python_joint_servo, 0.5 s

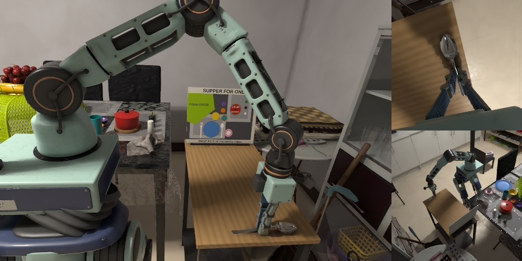R joints 76 56 -32 96 42 41 -39, -54 -511 763, 0 1 -100, -100 1 0, 8. Torso joints 338. Base. Camera -494 -247 1248, 91 -12 -41, -10 -99 6
arm.servo_j([1.329, 0.973, -0.560, 1.680, 0.734, 0.720, -0.689])
arm.gripper.move(0.008)
torso.move(0.338)
base.move(0.000, 0.000, 0.000)

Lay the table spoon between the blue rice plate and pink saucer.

arm.servo_j([1.315, 0.936, -0.581, 1.691, 0.713, 0.747, -0.675])
arm.gripper.move(0.000)
